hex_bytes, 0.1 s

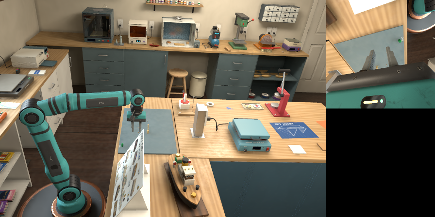R -105 955 1351, 1 100 -1, -100 0 -2, 31. Base. Camera 1127, 3 51 86, 100 -6 0

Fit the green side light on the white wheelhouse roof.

7A48EA8DE8037FF827B6D800800800
